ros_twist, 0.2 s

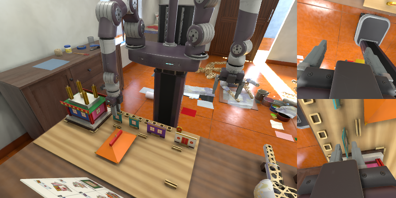R 367 -159 825, 0 0 -100, 100 0 0, 26. L 165 375 983, 1 1 -100, 0 -100 -1, 94. Base. Camera 893 280 1384, -75 -33 -58, -41 91 1

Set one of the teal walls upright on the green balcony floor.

right_twist: {linear: {x: 0.002, y: -0.001, z: -0.060}, angular: {x: 0.00, y: 0.00, z: 0.00}}
right_gripper: {position: 0.026}
left_twist: {linear: {x: 0.000, y: 0.000, z: 0.000}, angular: {x: 0.00, y: 0.00, z: 0.00}}
left_gripper: {position: 0.094}
cmd_vel: {linear: {x: 0.000, y: 0.000}, angular: {z: 0.00}}
